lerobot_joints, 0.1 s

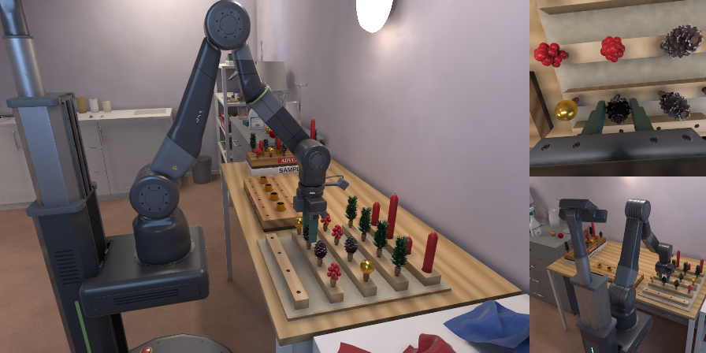R joints 1 34 105 0 41 -2, 456 -72 85, 0 0 -100, 0 -100 0, 38. Torso joints 410. Base. Camera 163 -826 550, 20 92 -35, 97 -22 -1
{"j1.pos": 1.1, "j2.pos": 34.1, "j3.pos": 105.2, "j4.pos": 0.4, "j5.pos": 40.6, "j6.pos": -1.6, "grip.pos": 35, "t1.pos": 409.8, "forward.pos": 0.0, "left.pos": 0.0, "turn_left.pos": 0.0}

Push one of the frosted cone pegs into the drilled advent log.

{"j1.pos": 1.1, "j2.pos": 34.9, "j3.pos": 105.3, "j4.pos": 0.4, "j5.pos": 39.9, "j6.pos": -1.6, "grip.pos": 33, "t1.pos": 409.9, "forward.pos": 0.0, "left.pos": 0.1, "turn_left.pos": 0.0}
